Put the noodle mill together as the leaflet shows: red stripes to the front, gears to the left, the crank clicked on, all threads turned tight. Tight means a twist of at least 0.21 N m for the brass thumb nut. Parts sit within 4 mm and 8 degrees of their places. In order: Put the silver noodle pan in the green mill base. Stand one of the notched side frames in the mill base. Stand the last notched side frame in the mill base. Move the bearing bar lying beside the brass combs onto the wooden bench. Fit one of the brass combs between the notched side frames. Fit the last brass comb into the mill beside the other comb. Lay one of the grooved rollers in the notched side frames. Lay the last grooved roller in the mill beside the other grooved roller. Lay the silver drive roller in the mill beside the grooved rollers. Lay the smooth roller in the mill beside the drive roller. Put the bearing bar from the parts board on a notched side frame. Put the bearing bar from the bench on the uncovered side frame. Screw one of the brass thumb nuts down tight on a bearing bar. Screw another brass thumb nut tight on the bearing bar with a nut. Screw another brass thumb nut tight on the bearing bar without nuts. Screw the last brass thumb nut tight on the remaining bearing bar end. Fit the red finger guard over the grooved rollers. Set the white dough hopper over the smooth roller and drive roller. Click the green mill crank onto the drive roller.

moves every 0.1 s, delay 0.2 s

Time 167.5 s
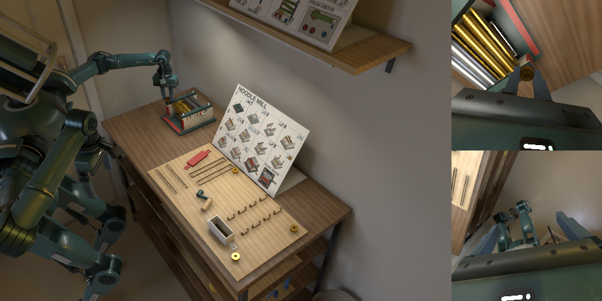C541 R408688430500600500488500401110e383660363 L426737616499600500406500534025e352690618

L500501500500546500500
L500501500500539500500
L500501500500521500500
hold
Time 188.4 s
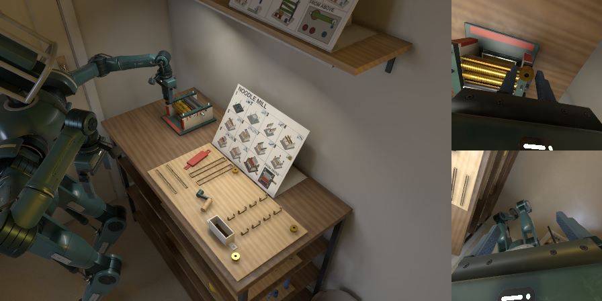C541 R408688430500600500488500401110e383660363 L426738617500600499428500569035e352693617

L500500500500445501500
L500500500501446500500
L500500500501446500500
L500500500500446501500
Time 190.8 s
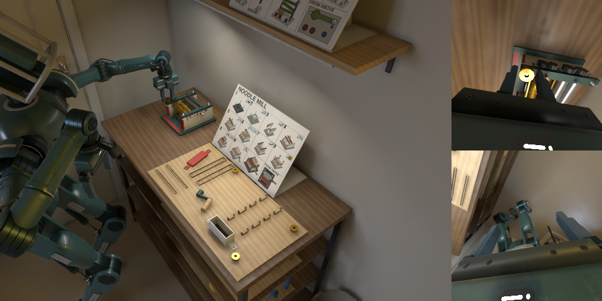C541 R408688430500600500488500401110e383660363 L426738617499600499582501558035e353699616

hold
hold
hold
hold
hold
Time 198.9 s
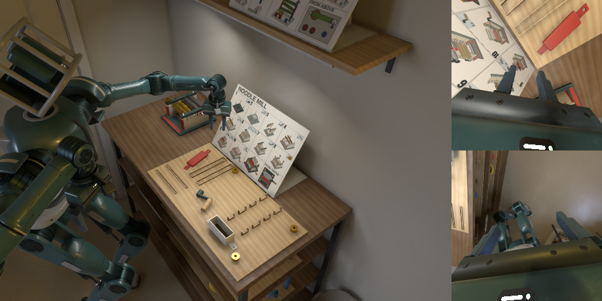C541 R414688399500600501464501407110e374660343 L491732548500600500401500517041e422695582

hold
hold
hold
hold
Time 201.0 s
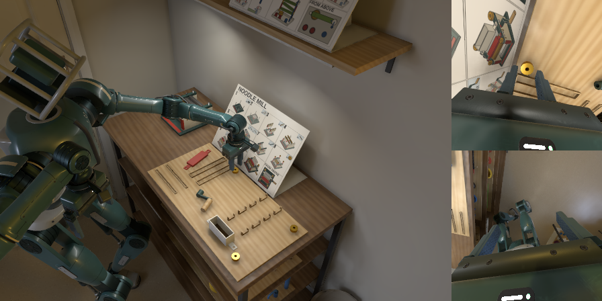C541 R414688396500600500461500408110e371660339 L508754516500600500429500430035e442705551

hold
hold
L500505500500499501500
L500510500500497501500
L499512500
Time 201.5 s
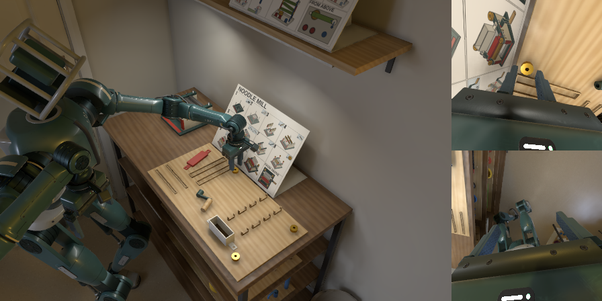C541 R414688396500600500461500408110e371660339 L508754516500600500428500430035e442705551

L499512500
L500509500
L501505500
L500502500
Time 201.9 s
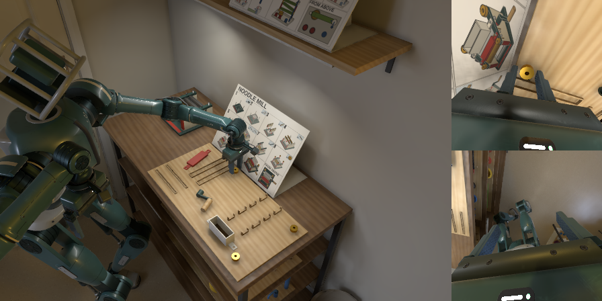C541 R414688396500600500461500408110e371660339 L508759516500600500430500428035e441706551

hold
hold
hold
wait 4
L500500500500500500465
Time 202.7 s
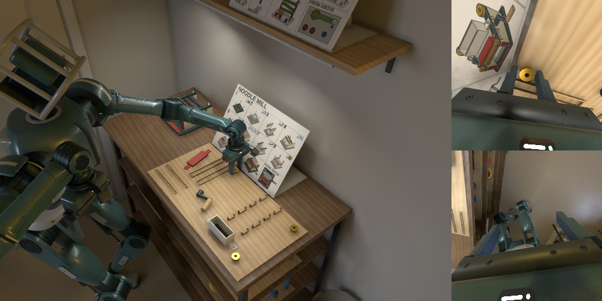C541 R414688396500600500461500408110e371660339 L508760516500600500430500429035e441707550

hold
hold
hold
L500499500
L500496500
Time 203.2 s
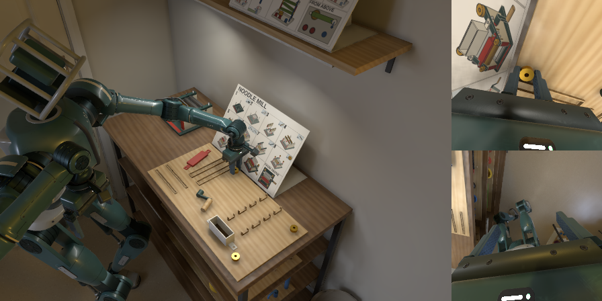C541 R414688396500600500461500408110e371660339 L508760516500600500430500429026e441707550

L500490501
L499481502
L495477508500492500500
L487480520500477500500
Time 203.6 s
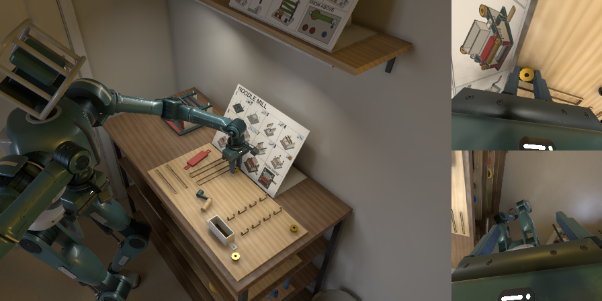C541 R414688396500600500461500408110e371660339 L508758516500600500430500429026e441706551

L480486531500466500500
L477489537500462500500e479507535
L476491539500460501500
L476492539500459501500
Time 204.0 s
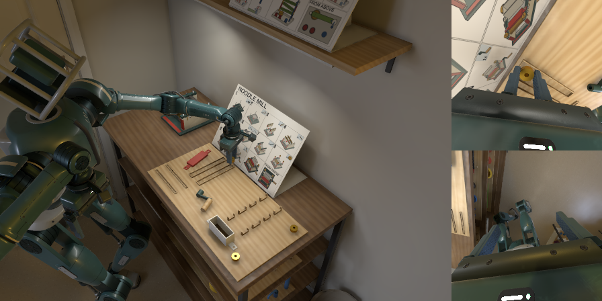C541 R414688396500600500461500408110e371660339 L503749524500600500455501411026e438705561

L476492539500460500500
L476492539500460500500
L477491539500460501500
L478490539499460501500
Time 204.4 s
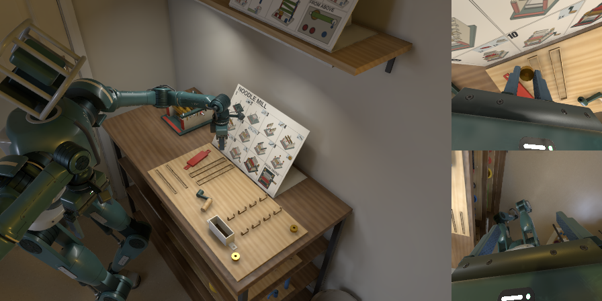C541 R414688396500600500461500408110e371660339 L492746541501600500514500401026e426707576

L480490540500460501500
L480489542500459501500
L481488542500459500500
L482488542500460500500
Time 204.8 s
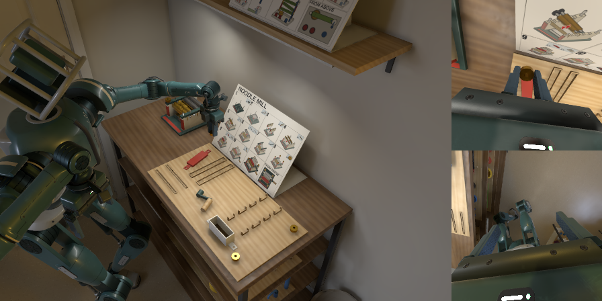C541 R414688396500600500461500408110e371660339 L482741559500600500569500427026e414703588

L482489542500460501500
L482489543500460501500
L483489543500460501500
L484490544500460500500
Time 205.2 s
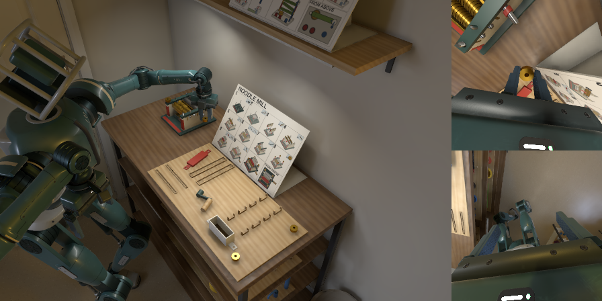C541 R414688396500600500461500408110e371660339 L472736580500600500599500489026e399693598

L485493545501460500500
L486494546501460501500
L487496546500460501500
L488497547500460500500
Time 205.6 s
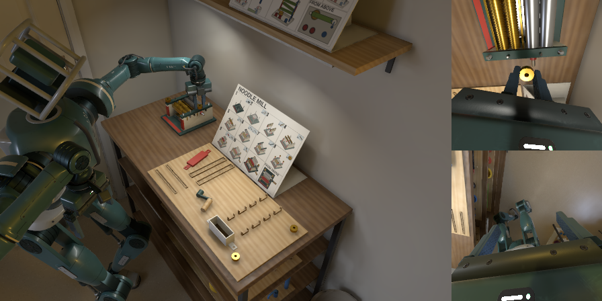C541 R414688396500600500461500408110e371660339 L465732599500600500587500549026e389682602

L489497547501460500500
L489497547501460500500
L489498546501460500500
L489499544501461500500
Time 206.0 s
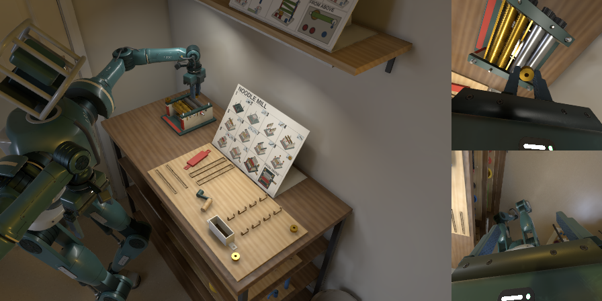C541 R414688396500600500461500408110e371660339 L460731617499600500550501587026e387677603

L491503534501469500500
L495509520501485500500
L499509509501496500500
L500505502
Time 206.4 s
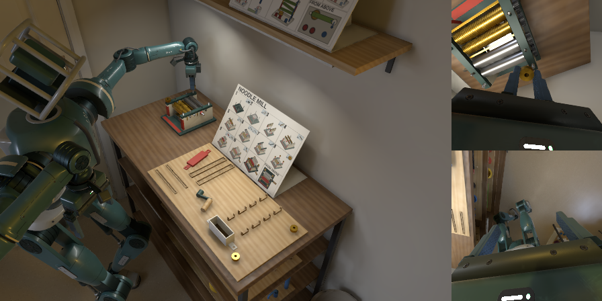C541 R414688396500600500461500408110e371660339 L455731636500600500495500600026e388679603

hold
hold
L500500500
L500502500
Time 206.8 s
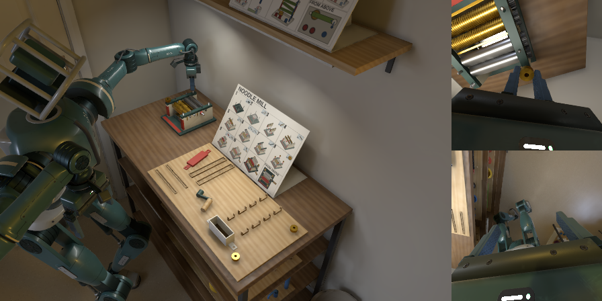C541 R414688396500600500461500408110e371660339 L454733638500600501491499600026e388680602

L500504500499500500500
L500505500
L500505500
L500505500
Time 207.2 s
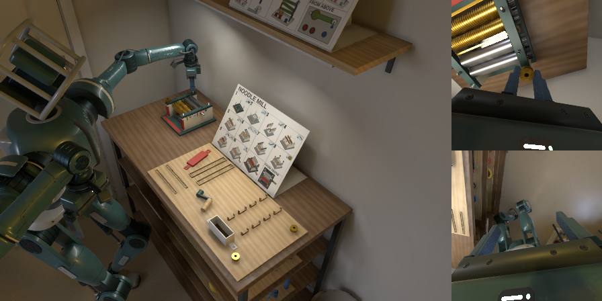C541 R414688396500600500461500408110e371660339 L454734638500600500492500600026e388680602

L500505500
L500504500
L500502500
hold
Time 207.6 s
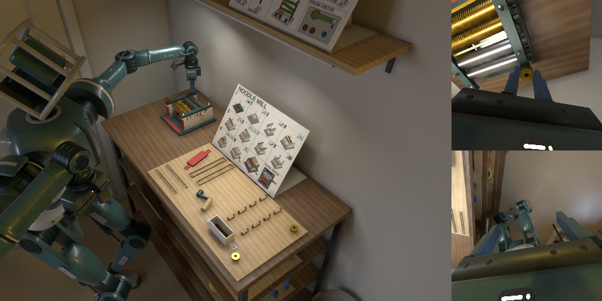C541 R414688396500600500461500408110e371660339 L455737638500600500492500600026e389681602

hold
L500501500500510500507
L500501500500529500500
L500501500500542500500
L500501500500545500500
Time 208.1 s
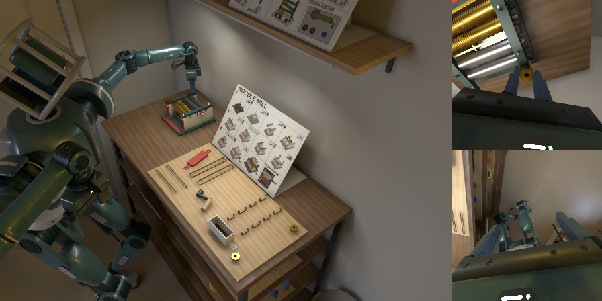C541 R414688396500600500461500408110e371660339 L455737638500600500504500600026e389681602

L500501500500545500500
L500501500500546500500
L500501500500546500500
L500501499500545500500
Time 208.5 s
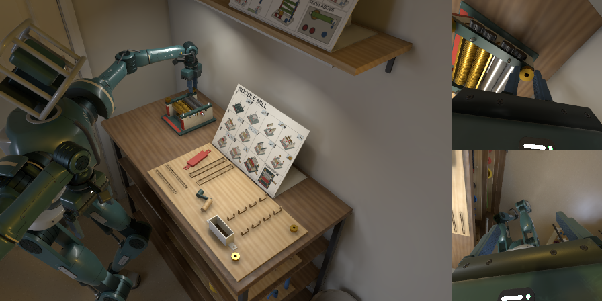C541 R414688396500600500461500408110e371660339 L455737638500600500559500581026e389681602

L500501499500546500500
L500501499499546500500
L499501499499546500500
L499501499500545500500
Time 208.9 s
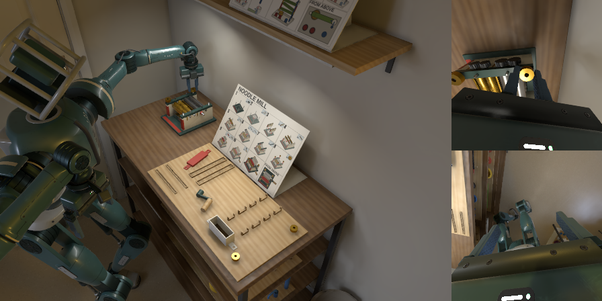C541 R414688396500600500461500408110e371660339 L455737638500600500597500524026e388680602

L499501500500546500500
L500501500500546501500
L500501500500546501500
L500501500500546500500
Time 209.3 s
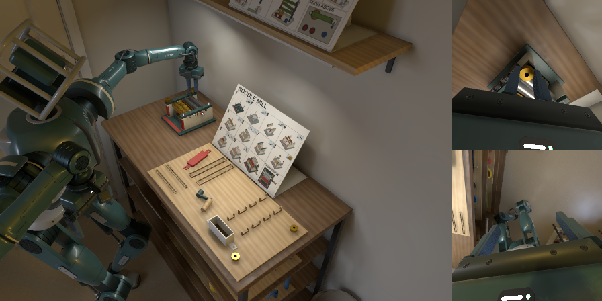C541 R414688396500600500461500408110e371660339 L455737638500600500590500456026e388680602

L500501500500545500500
L500501500500546500500
L500501500500546500500
L500501500500545500500
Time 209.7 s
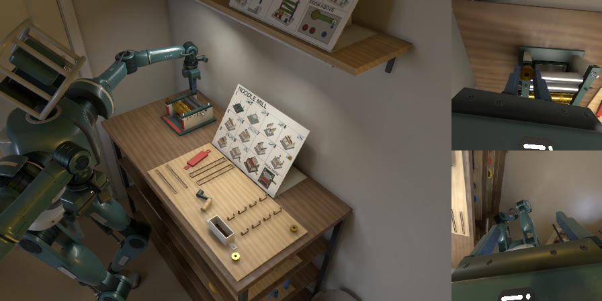C541 R414688396500600500461500408110e371660339 L455737638499600500540500408025e389681602

L500501500499545500500
L500501500499546500500
L500501500500546500500
L500501500500545500500
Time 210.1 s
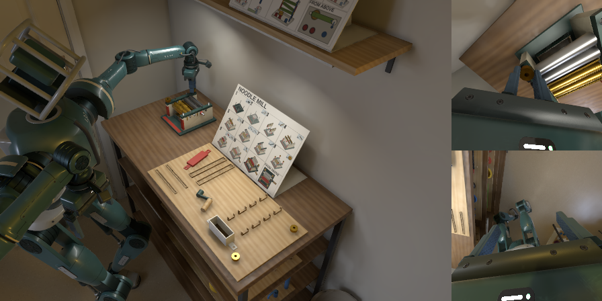C541 R414688396500600500461500408110e371660339 L455737638500600500472500404026e389681602

L500501500500546500500
L500501500500546500500
L500501500499546500500
L500501500499546500500
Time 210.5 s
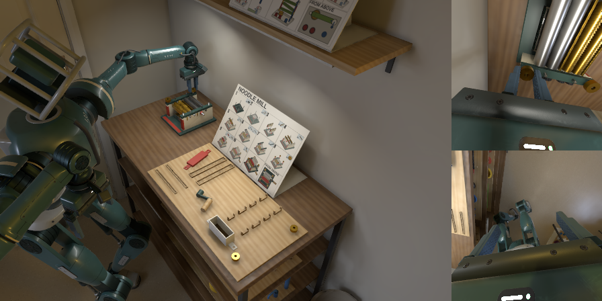C541 R414688396500600500461500408110e371660339 L455737638500600500417500445025e389681602

L500501500500545500500
L499501500500545500500
L499501500500546500500
L499501500500539500500
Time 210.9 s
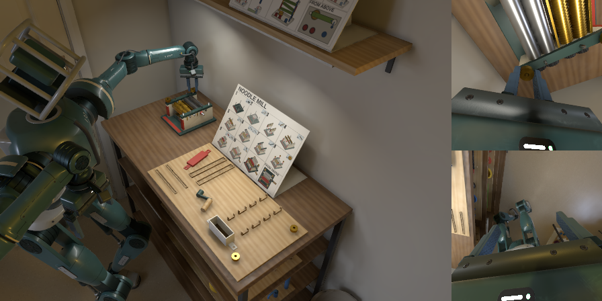C541 R414688396500600500461500408110e371660339 L455737638500600500401500511025e389681602

L499501500500520500500
L499501500500506501500
hold
hold
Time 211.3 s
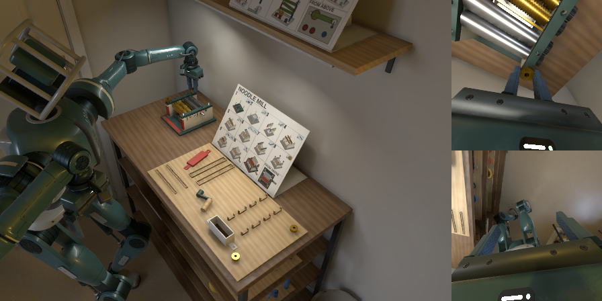C541 R414688396500600500461500408110e371660339 L455737638500600500420500560026e388680602

L500500500500500500500
hold
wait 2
L499500500500476500510
L499501500500453500500
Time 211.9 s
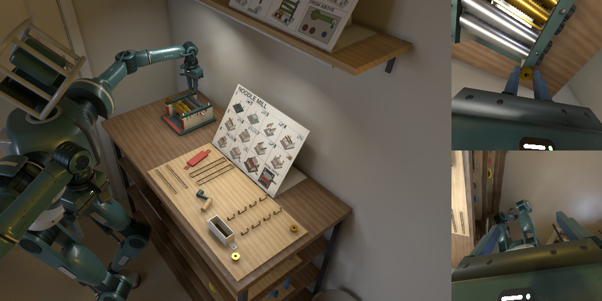C541 R414688396500600500461500408110e371660339 L455737638500600500421500561025e389681602

L499501500500446500500
L500500500500446500500
L500499500500446500500
L500500500500446500500
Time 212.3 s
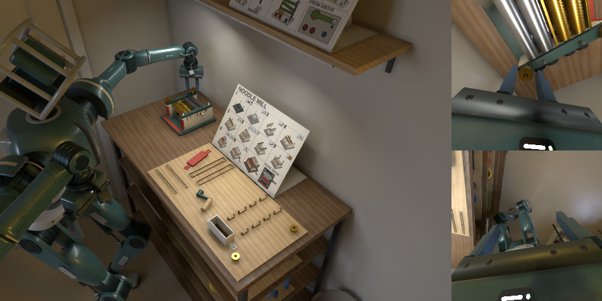C541 R414688396500600500461500408110e371660339 L454737638500600500400500499035e388680602

L500500500500446500500
L500500500500446499500
L500500500500446499500
L500500500500446500500
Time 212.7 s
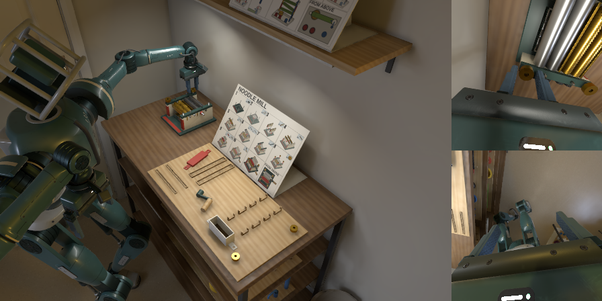C541 R414688396500600500461500408110e371660339 L454737638500600500433500426035e388680602

L501500500500446500500
L501500500500446500500
L500500500500446500500
L500500500500446500500
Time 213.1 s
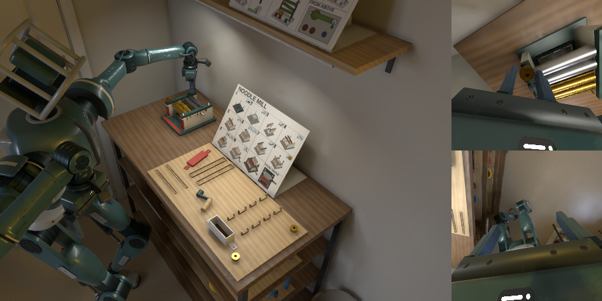C541 R414688396500600500461500408110e371660339 L454737638500600500509500400035e388680603

L500500500500446500500
L500500500500446500500
L500500500500446500500
L500501500500446500500
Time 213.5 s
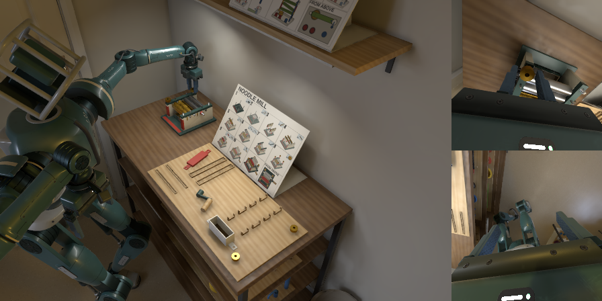C541 R414688396500600500461500408110e371660339 L455737638500600501585500448035e388680602

L499501500500446500500
L499500500500446500500
L500499500500446500500
L500500500500446500500
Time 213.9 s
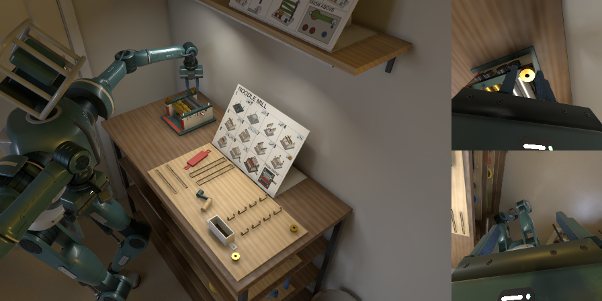C541 R414688396500600500461500408110e371660339 L454737638500600501598500517035e388680602

L500500500500446500500
L500500500500446500500
L500500500500446500500
L500500500500450500500
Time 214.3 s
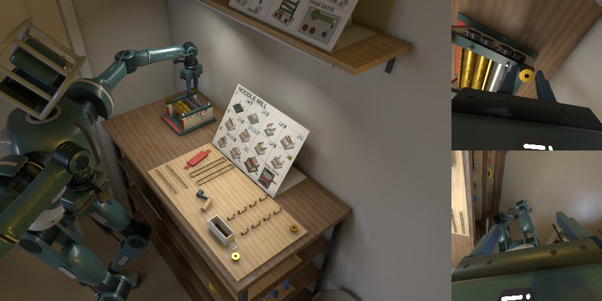C541 R414688396500600500461500408110e371660339 L454737638500600501554500584035e388680602

L500500500500469500500
hold
hold
L500500500500500500500
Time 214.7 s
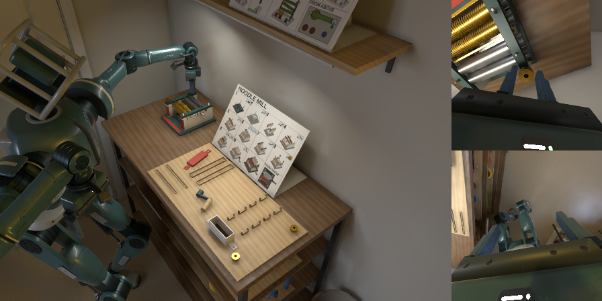C541 R414688396500600500461500408110e371660339 L454737638499600500499500600035e389681602

hold
L500500500500503500487
L500500500500519500500
L500500500500537500500
L500500501500545500500
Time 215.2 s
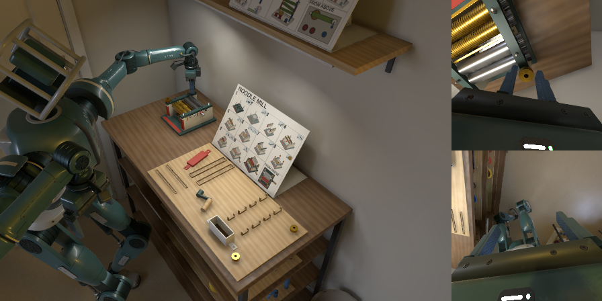C541 R414688396500600500461500408110e371660339 L454737638499600500504500600031e389681602

L500500500499546500500
L500500500499545500500
L500500500500545500500
L500500500500545500500
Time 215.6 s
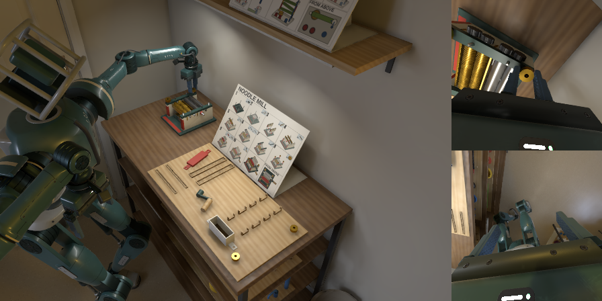C541 R414688396500600500461500408110e371660339 L454737638500600500565500576027e389681602

L499500500500546500500
L499500499500546500500
L499500499499546501500
L499500499499546501500
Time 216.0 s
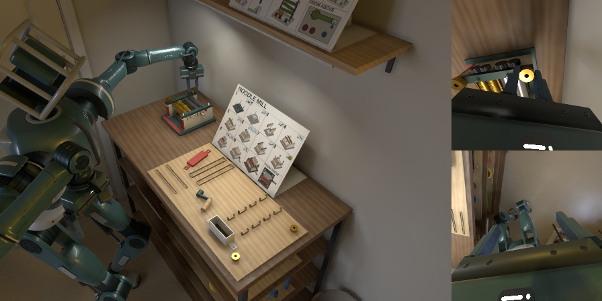C541 R414688396500600500461500408110e371660339 L455737638500600500599500516027e389681602

L499500500500545500500
L499500500500545500500
L499500500500546501500
L499500500500546501500
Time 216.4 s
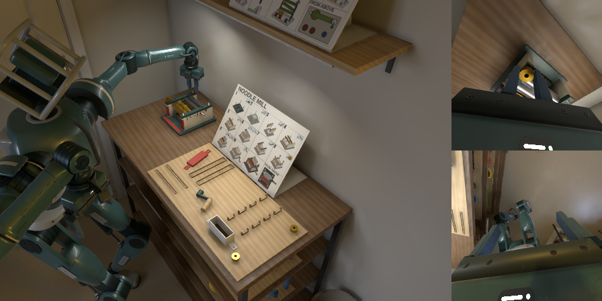C541 R414688396500600500461500408110e371660339 L455737638500600500582500442027e389681602

L499500500500545501500
L499500500500545501500
L499500501500546501500
L499500501500546500500
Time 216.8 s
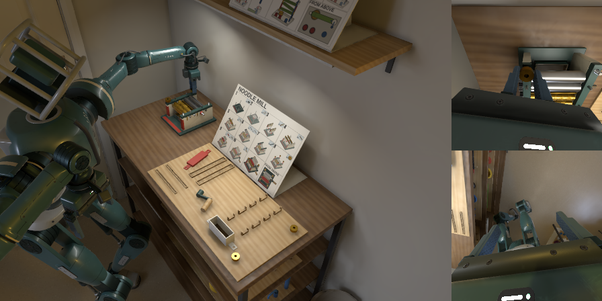C541 R414688396500600500461500408110e371660339 L455737638499600500533501406027e389682602

L499500501500546500500
L499500501500545500500
L499500501500545501500
L499500501500546501500
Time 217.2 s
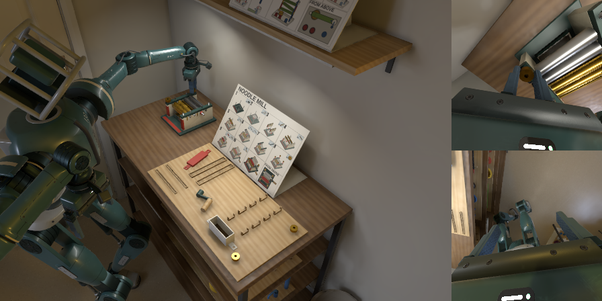C541 R414688396500600500461500408110e371660339 L455737638500600500465500406027e389682602

L499500501500546500500
L499500501500545500500
L500500501500545500500
L500500501500546500500
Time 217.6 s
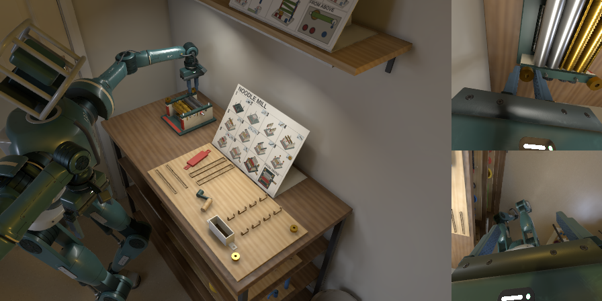C541 R414688396500600500461500408110e371660339 L455737638499600500409500458027e389681602

L500500501500546500500
L500500501500546500500
L500500501500546500500
L500500501500544500500
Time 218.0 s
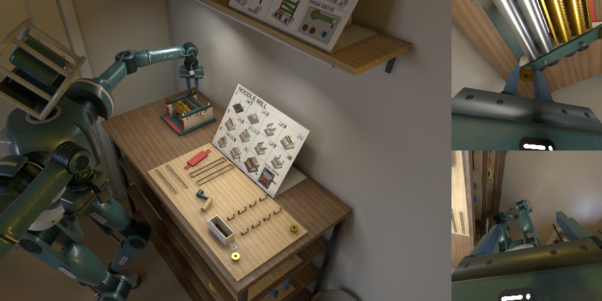C541 R414688396500600500461500408110e371660339 L455737638500600500402500518027e389681602

L501500501500530500500
L501500500500511500500
hold
hold
